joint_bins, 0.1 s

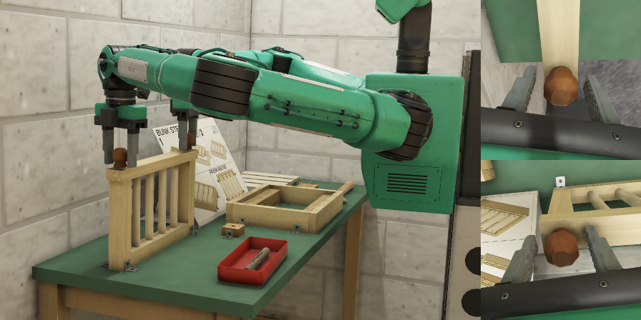R joints 105 21 -95 88 -76 91 69, 606 -44 242, 0 0 -100, 4 100 0, 56. L joints 105 45 -97 88 101 -94 -67, 649 285 242, 0 -1 -100, -94 33 -1, 56. Torso joints 586. Camera 68 1591 475, 23 -96 -16, -97 -24 3

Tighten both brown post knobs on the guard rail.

126 128 131 128 126 131 82 131 130 128 126 128 129 129 174 130 127
